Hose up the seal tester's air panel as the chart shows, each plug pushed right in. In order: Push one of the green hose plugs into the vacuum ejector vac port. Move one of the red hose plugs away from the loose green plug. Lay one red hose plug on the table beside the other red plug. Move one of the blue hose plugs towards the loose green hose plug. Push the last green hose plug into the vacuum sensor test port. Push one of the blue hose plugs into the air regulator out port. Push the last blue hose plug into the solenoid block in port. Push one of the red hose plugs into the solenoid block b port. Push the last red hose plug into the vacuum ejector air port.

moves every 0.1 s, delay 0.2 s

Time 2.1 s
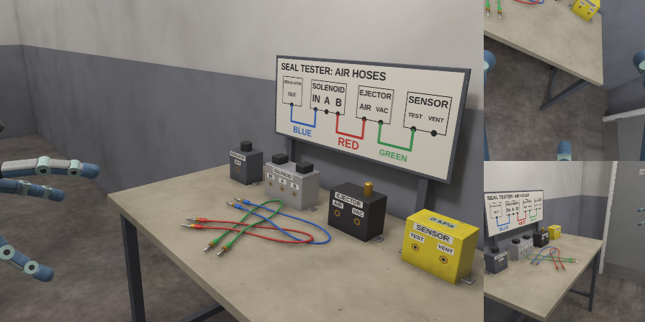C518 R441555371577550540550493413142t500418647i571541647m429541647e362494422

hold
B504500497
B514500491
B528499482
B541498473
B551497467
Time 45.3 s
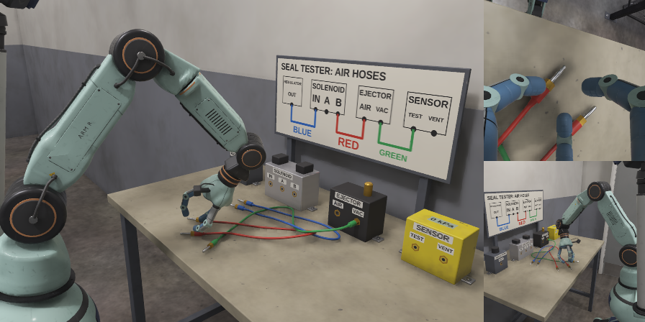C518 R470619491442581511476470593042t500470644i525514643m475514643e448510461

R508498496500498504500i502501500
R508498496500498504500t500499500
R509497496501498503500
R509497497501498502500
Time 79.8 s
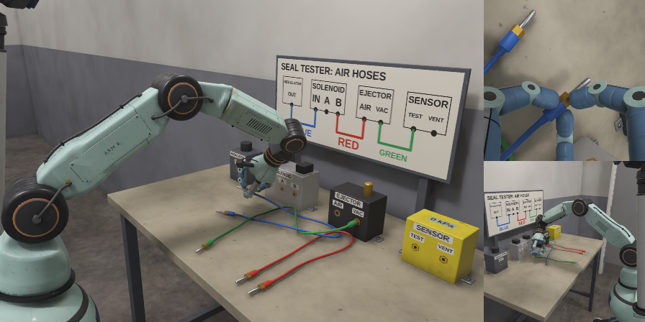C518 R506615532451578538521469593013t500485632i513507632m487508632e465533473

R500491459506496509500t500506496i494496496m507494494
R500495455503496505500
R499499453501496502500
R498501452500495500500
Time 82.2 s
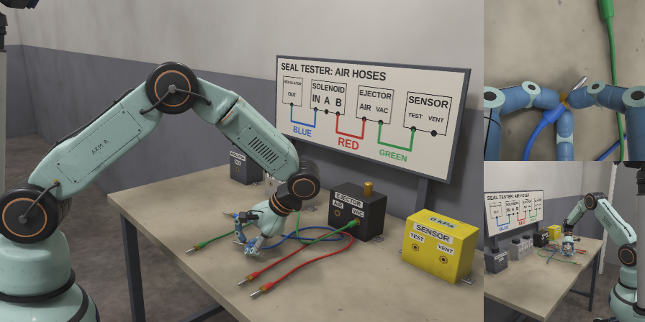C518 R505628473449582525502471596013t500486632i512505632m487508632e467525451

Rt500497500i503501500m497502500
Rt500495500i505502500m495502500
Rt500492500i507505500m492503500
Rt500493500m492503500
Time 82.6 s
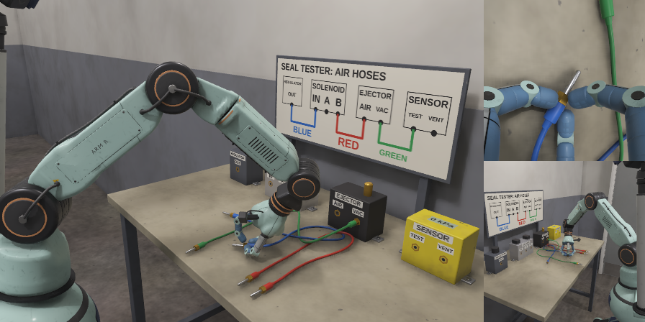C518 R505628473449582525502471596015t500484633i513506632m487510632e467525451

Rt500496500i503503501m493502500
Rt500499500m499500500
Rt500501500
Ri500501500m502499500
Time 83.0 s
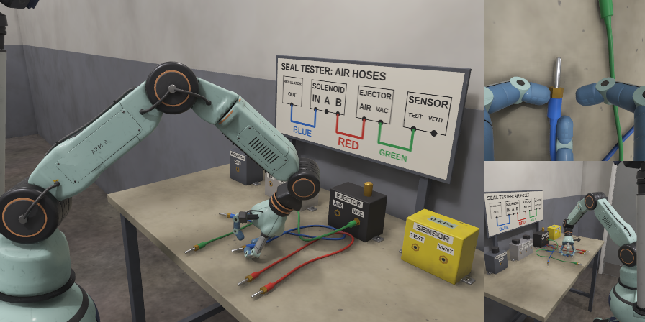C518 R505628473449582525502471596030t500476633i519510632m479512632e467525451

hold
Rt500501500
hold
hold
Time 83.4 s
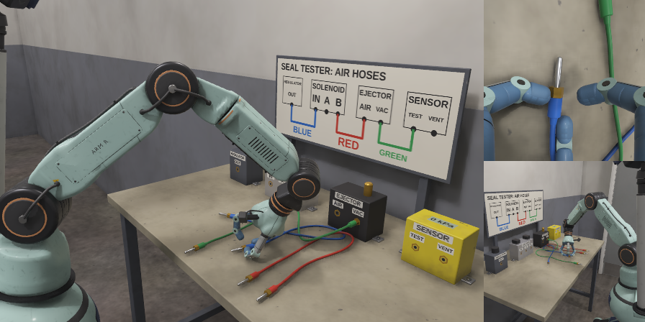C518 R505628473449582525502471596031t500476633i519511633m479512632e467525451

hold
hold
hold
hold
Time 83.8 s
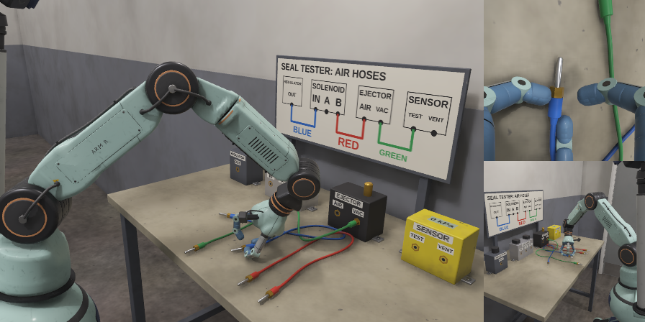C518 R505628473449582525502471596030t500477633i519511633m479512632e467525451

hold
hold
R500498500500503500500
R500496500500506500500
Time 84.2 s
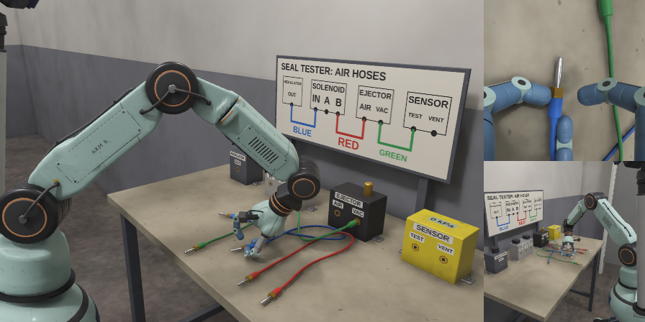C518 R505628473449582525502471596030t500477633i519511633m479512632e467525451

R499494499500511500500
R499493499501515501500
R500491499501517501500
R500490499500518500500t500499500i501500500
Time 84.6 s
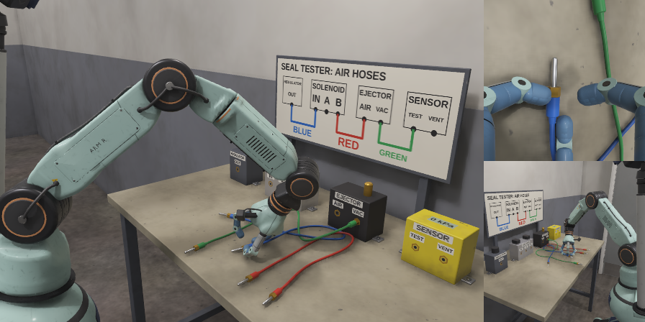C518 R505627473451582530511471595030t500477633i519511633m480512632e466523450

R499491500500518500500
R499491501501518500500t500498500i502501500m498501500
R500492503502518500500i502501500
R501494505502518500500t500497500i503502500m497502500
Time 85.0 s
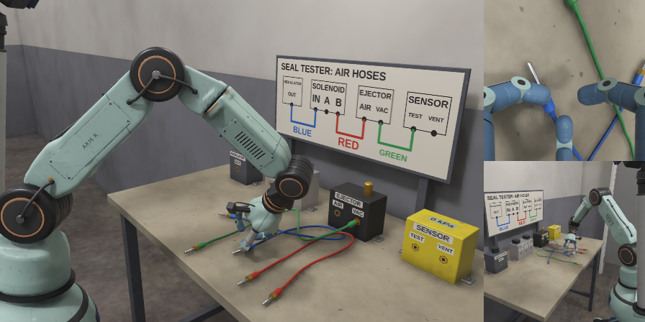C518 R505623473461582543536471589031t500476633i520511633m480512632e462518446

R502494506502518500500t500497500i503502500
R502494507503518500500t500495500i504502500m496502500
R501494507503518500500t500497500i503502500
R501494507503518500500t500496500i504502500m496502500
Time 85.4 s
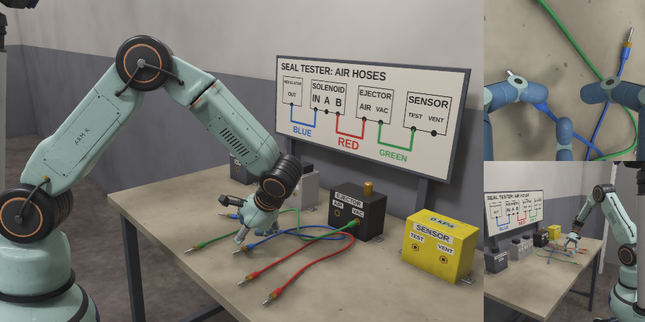C518 R505620475473580553556469577036t500474633i522513633m477513632e456513445

R501495507503518500500
R501495508503518500500t500496502i504502503m496502503
R501494508503519500500t500498501
R501494508503518499500t500497504i504503505m496502505
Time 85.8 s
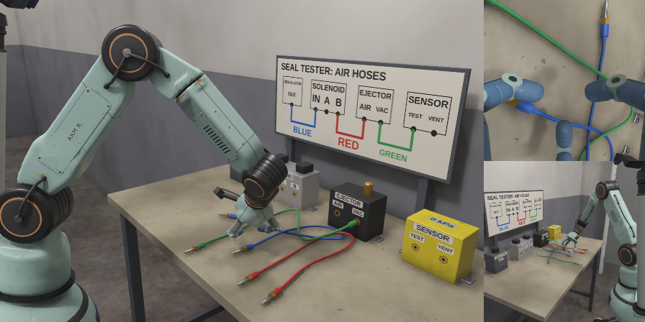C518 R506617478489578562575466557045t500469633i526515633m473515632e451508444

R501494508502518499500t500496504
R501494508502518500500t500497504i504502505m497502505
R501494508503518500500t500495505i502501503
R502495508503518499500t500497504i503502505m497502505
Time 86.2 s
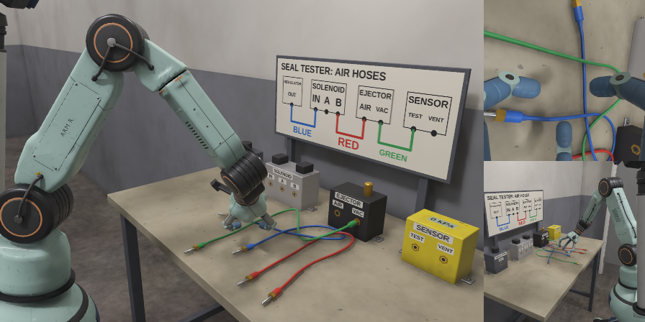C518 R508614482509575566589463529056t500465636i531518638m469518637e444504445

R502495508503518499500t500497504
R501494509503518500500i503502504m497502504
R501494509503518500500t500496504i502501503m497502503
R501494509502518499500t500495504i503502503m497502503
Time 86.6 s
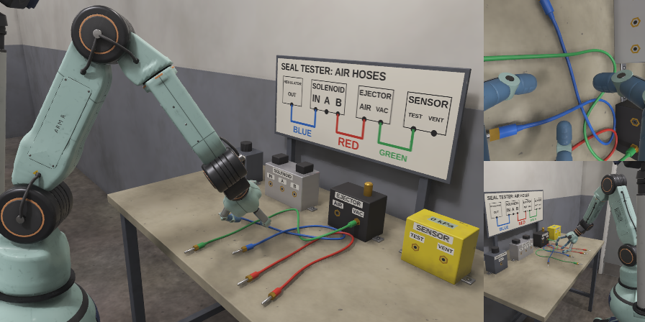C518 R509612485526572564593463505063t500461641i535520642m465520642e437500447

R501495508502518499500
R500495507503518500500t500497501i502501501m498501501
R497496504502518500500
R494498501501519500500
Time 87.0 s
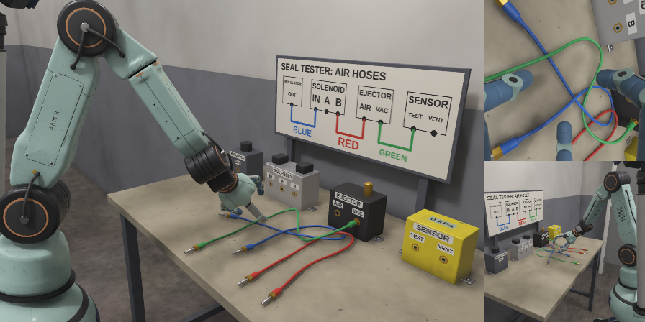C518 R510609489545569556589463475074t500455646i539523646m461522646e429497449

R491499499501519500500
R490500498500518501500
R491500498500517501500
R491501498500518501500
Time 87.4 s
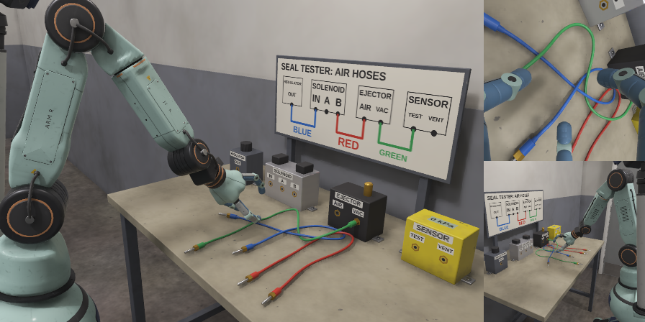C518 R508608490558568545580464452076t500454647i539523647m460523646e422495450

R491500498500518501500
R491501497500517501500
R492501497501518501500
R491500497500518501500
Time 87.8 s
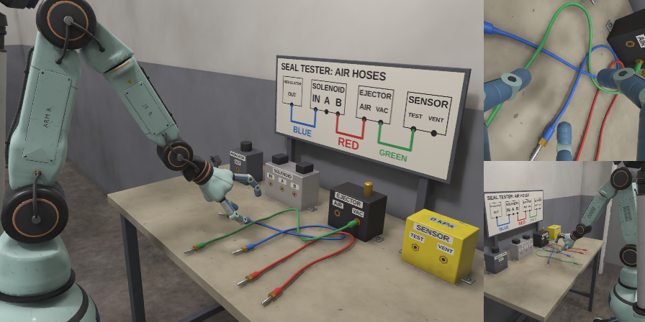C518 R504609489567569527564465431076t500454647i539523647m460523646e418494450

R490500497500519501500
R490501497500519501500
R491502497500519501500
R491502497500519501500
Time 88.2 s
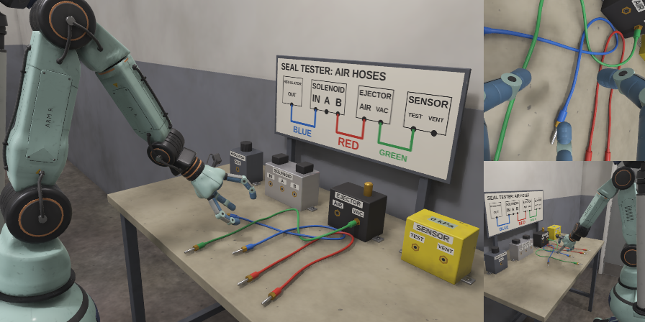C518 R500609487571570512546467418076t500454647i539523647m460523646e416494451

R491501497500519501500
R490501497500519501500
R490501498500519501500
R491501498500518501500
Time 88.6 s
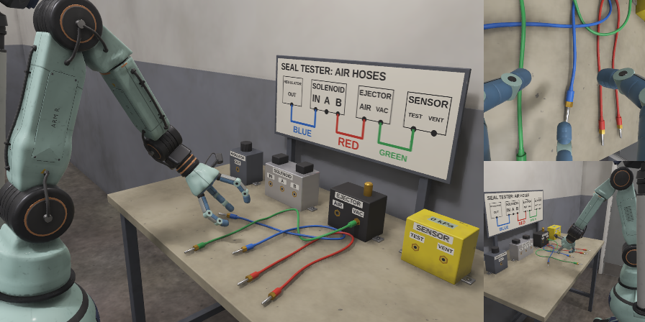C518 R496609485570571489519468407076t500454647i539523647m460523646e418495454

R492501498500518501500
R491501497500519501500
R491501498500519501500
R492500498500519501500
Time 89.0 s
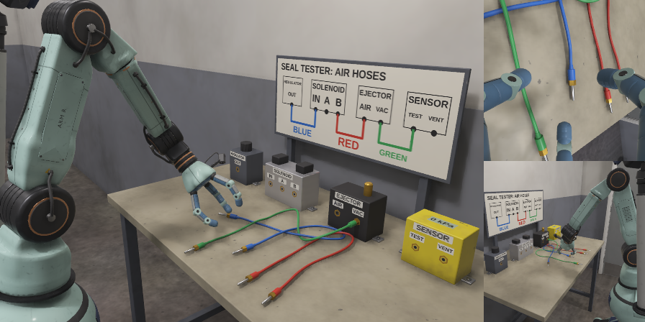C518 R491610484563572471492468406076t500454647i539523647m460523646e420496459

R492500497500518501500
R491501497500518501500
R491501497500519501500
R492501498500519501500
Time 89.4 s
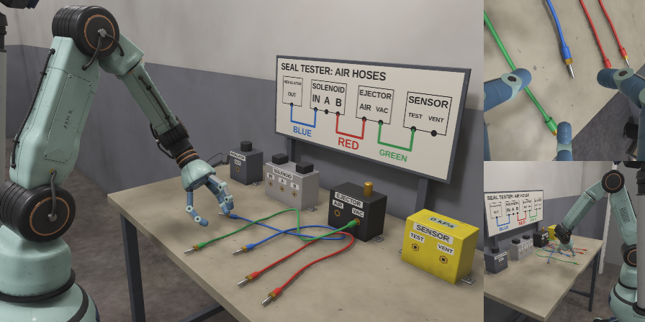C518 R487610482552573456469468410076t500454647i539523647m460523646e423499464

R492501497500518501500
R492501497500518501500
R492500497500519501500
R492500497501519501500
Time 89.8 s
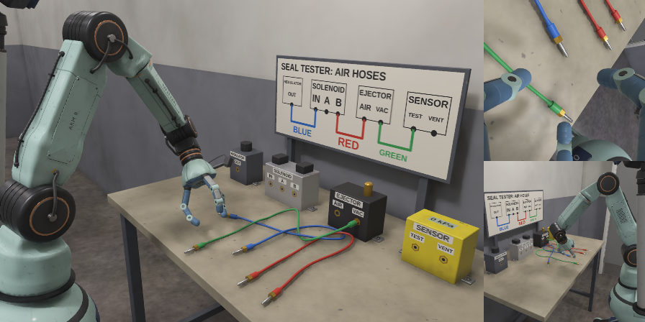C518 R483610481537574444446468422076t500454647i539523647m460523646e426501468

R493501497500518501500
R493502497500518501500
R495502498500514501500
hold
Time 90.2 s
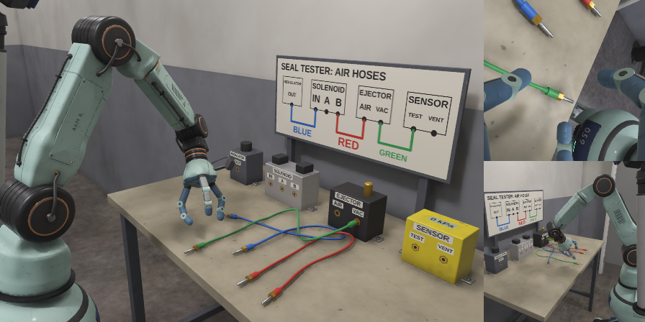C518 R479610479519575437427468440076t500454647i539523647m460523646e430504470

hold
R500500500500501500500
R500503500500508500500
R500506499500515500500
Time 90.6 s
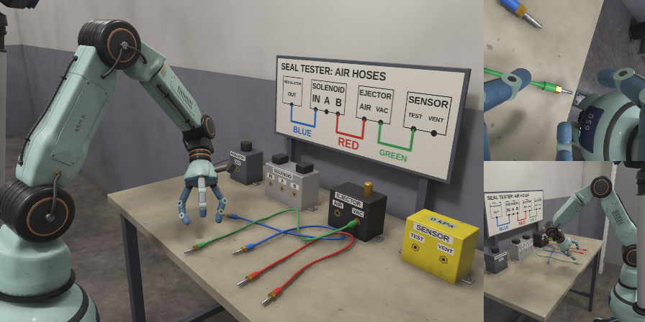C518 R477611478508575434419467452076t500454647i539523647m460523646e432505471

R501507499499518500500
R501507500499518500500
R501507500499517500500
R501507500500516500500
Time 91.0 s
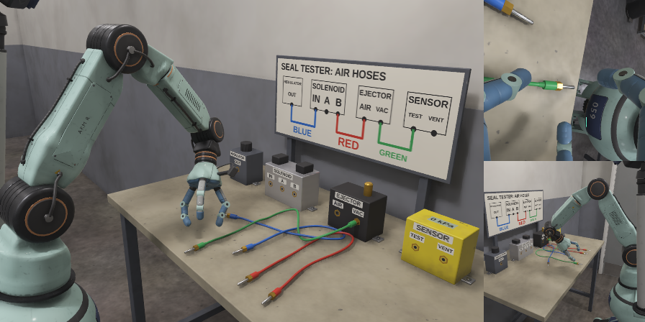C518 R477613478496575434411467468076t500454647i539523647m460523646e436508473

R501506499500512500500
R500503499500508500500
R500501500500504500500
hold
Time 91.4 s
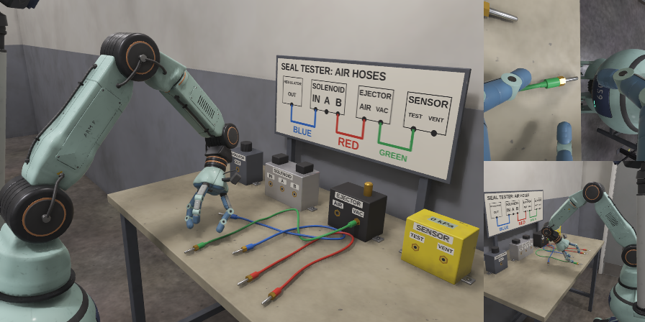C518 R477616478480574436406467490076t500454647i539523647m460523646e441512474

hold
R501501495501500496500
R502501490502499492500
R502501485502498489500
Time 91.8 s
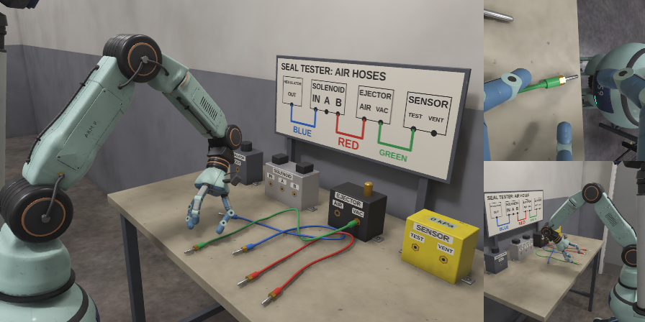C518 R476616478478574437406467493076t500454647i539523647m460523646e442512474

R503503482502497486500
R503506484502498488500
R502508490502499492500
R502510494501499496500
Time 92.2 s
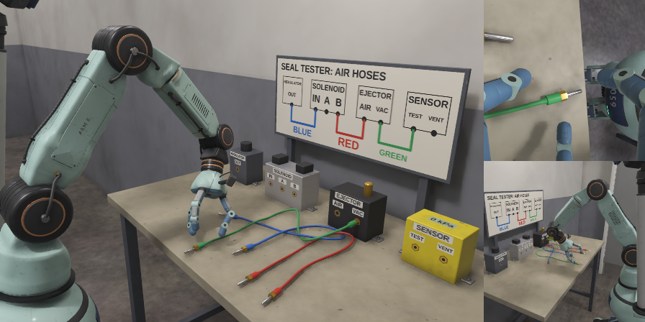C518 R478617472492579439402482490076t500454647i540523647m460523646e437507470

R503511496
R507507493
R511503490
R513501488
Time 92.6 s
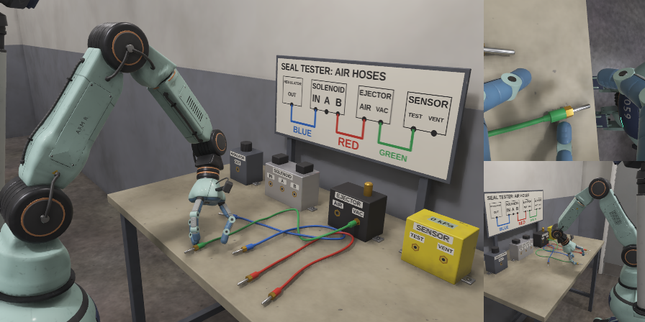C518 R479621469498580440401490489076t500454647i540523647m460523646e437507469

R514500487
R515500487
R515500487
R514500486
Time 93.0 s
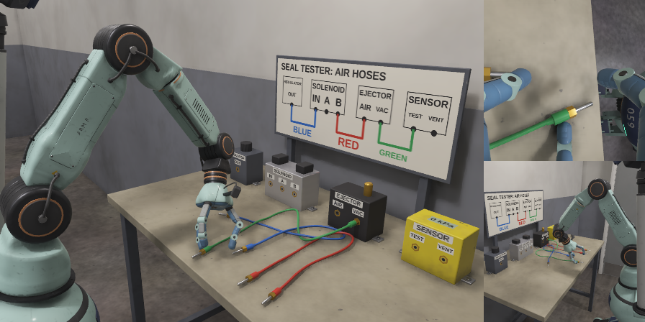C518 R485622464498580440401490489076t500454647i540523647m460523646e440507468

R514500487
R515500487
R514499487
R510495490
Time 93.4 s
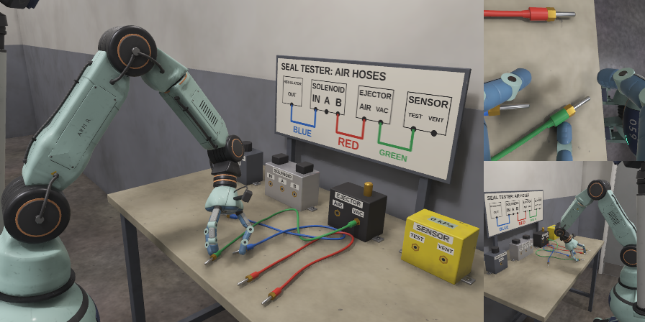C518 R491622458498580440401490489076t500454647i540523647m460523646e442508466

R505491495
R502489499
R500489502
R498493506499501503500
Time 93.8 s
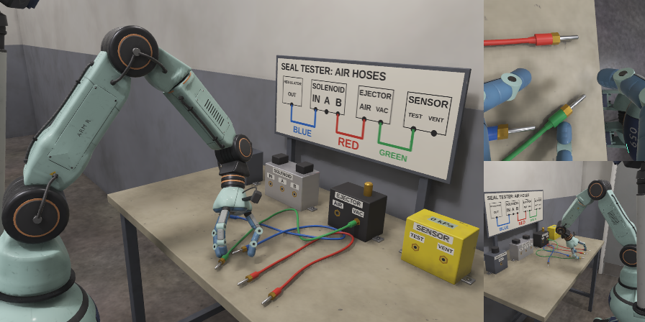C518 R496620454498580440401490489076t500454647i540523647m460523646e443508464

R497498510498501507500
R498500516498502511500
R497500519498503513500
R496500517498503512500
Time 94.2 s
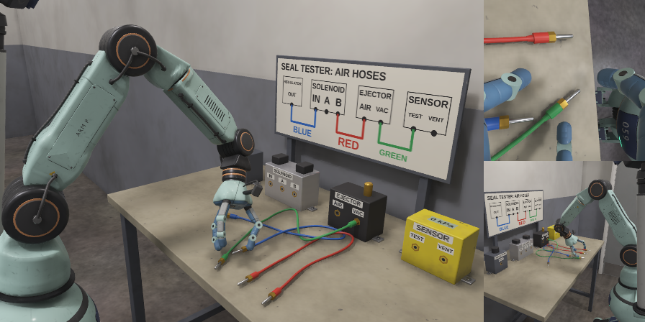C518 R495617456494579439402485490076t500454647i540523647m460523646e443508464

R497500513498502509500
R499500507499501505500
hold
hold
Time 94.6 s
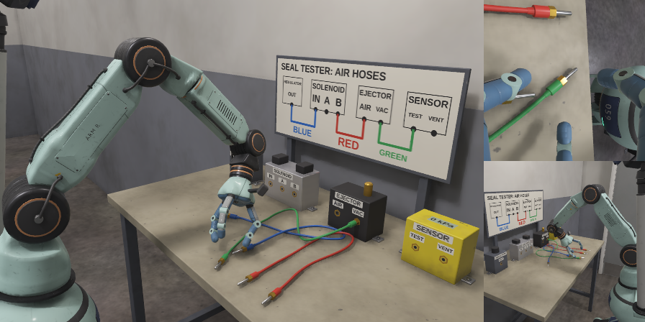C518 R493617463480575437405469494076t500454647i540523647m460523646e449514469

hold
hold
R499502498501501500500t500508494i490494488m510494489
R498505495502502499500t500512489
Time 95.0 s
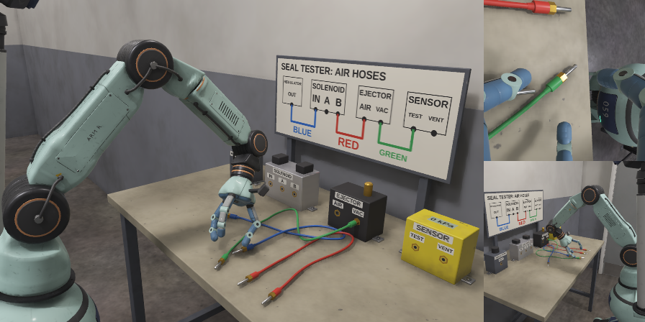C518 R493617464477574437406467494076t500454647i540523647m460523646e450515469

R497508492503502499500t500512488i489494488m511494488
R496510490505502498500t500511491i491494494m510495494
R495512488505503498500t500507496i491494498m510495497
R495513488505503498500i495497499m506497499
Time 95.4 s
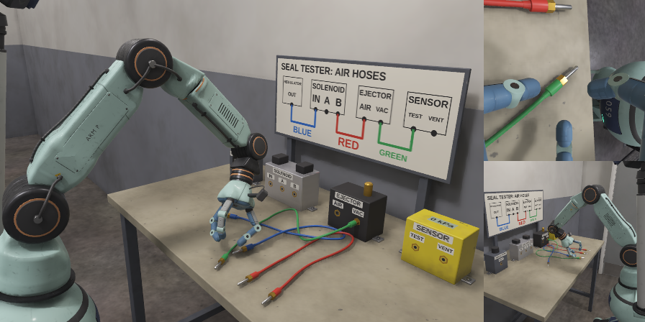C518 R492620461477577441405468496049t500467635i528516634m472516634e450514468

R497513491504502498500t500503500i495498500m505497500
R497512493503502499500t500505500i496498500m503498500
R498511496t500507500
R499510497t500504499i498499499m502499499
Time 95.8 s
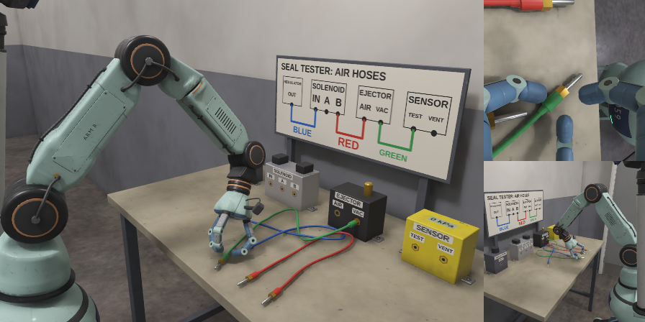C518 R491625457477581446404471497034t500473633i521512633m480512633e450513465

R500508498t500503500i499500500m501499500
R500505499t500500499i497498498m503498498
R499504500t500501499i495497497m505497497
Rt500504501i496498500m504498500
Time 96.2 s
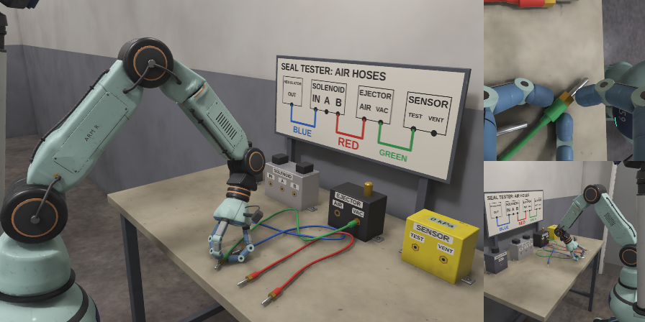C518 R490629456477582448404472498025t500480632i518510632m482510632e451514465

Ri497498502
Ri498499502m502499502
R498503499t500504501i501500501m503498501
R499503499t500499500m504497500
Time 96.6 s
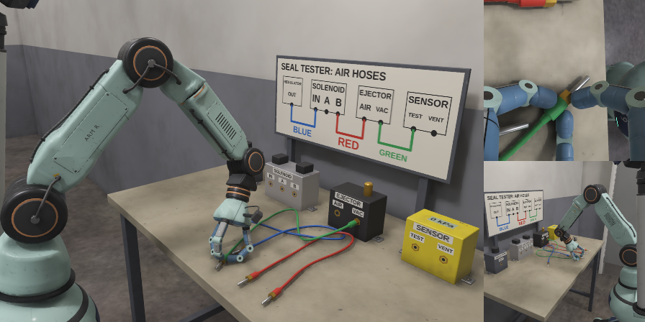C518 R490629456477582448404472498016t500483632i514508632m486508632e451514465

R499502499t500500499i499499500m501499499
R499499499t500502499i495497498m503498497
R500495499t500503499m503497497
R500490500m504497497
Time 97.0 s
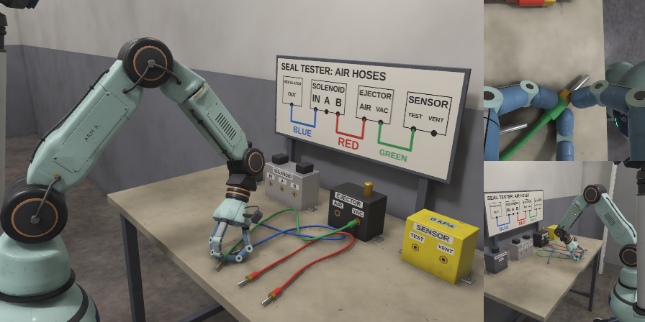C518 R490629456477582448404472498015t500484632i514507632m488507633e451514465

R500485500t500504498i497499499m505496497
R500483500
R500485500i499499500
R500490500m504495496
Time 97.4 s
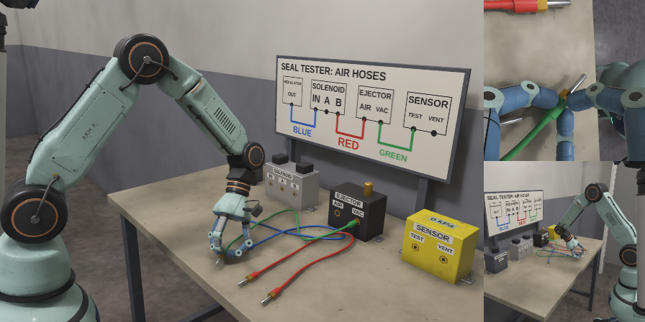C518 R490624456477582448404471498011t500485632i510505631m488508633e449512464

R500495500
hold
hold
hold
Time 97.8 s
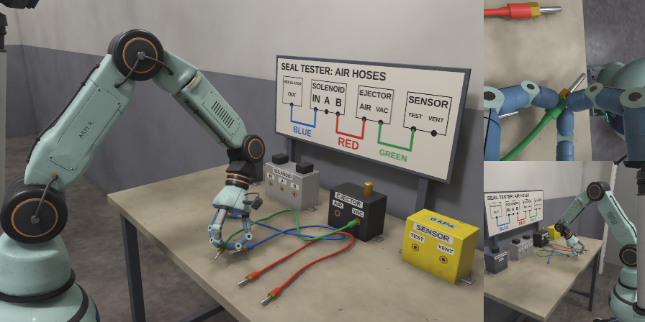C518 R490621456477582448404471498011t500485633i510505631m489508633e447510463

R500498501500497500500t500505497m505494495
R500495501499494500500m505493495
R499492500499490500500
R500490500499486500500
R502489500497484500500t500505496
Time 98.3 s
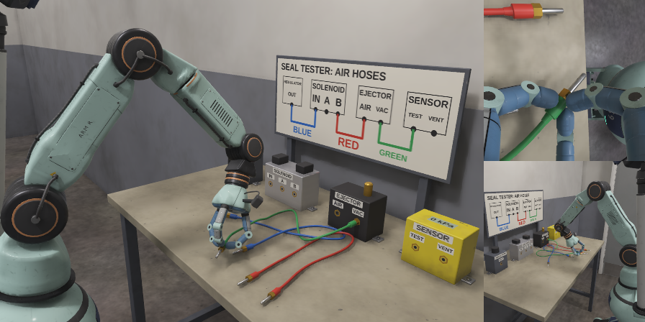C518 R490619456479581446405471494011t500485633i510505631m489508633e446509463

R506489499495483500500
R511491498493484500500
R515491498491486499500
R517492497489486498500
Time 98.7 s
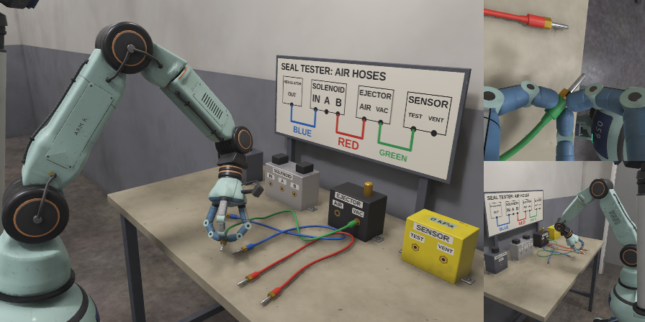C518 R491615455492579439409470473011t500484633i509505631m489507633e441506463

R517493497488486498500
R517493497489486498500t500507496m506492494
R518492497489486498500i499499500m507491493
R517492496489486498500t500506496i501500501m505492494
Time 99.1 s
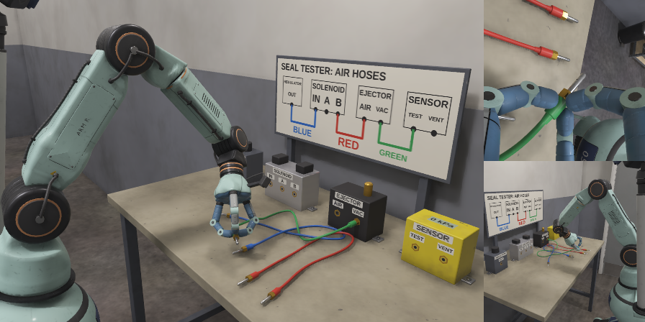C518 R499611454508569428415466459011t500484632i509505631m488507633e441508466

R517493496489485498500m506492494
R518494496489485498500t500507495i500499500m507491493
R518494496490485498500t500508495i498499500m507491492
R520495495493484499500m508490492
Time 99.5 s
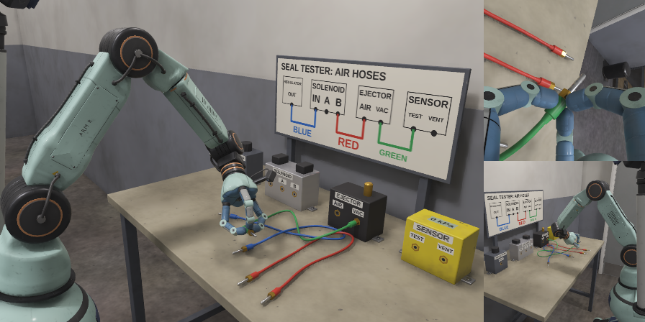C518 R507607452526555421425461447011t500485633i510505631m488507633e442509468

R521497495496484499500
R522498494498483499500t500507496i499499500m507491493
R523499494499482500500t500508495i498499499m508491492
R524500493500481500500
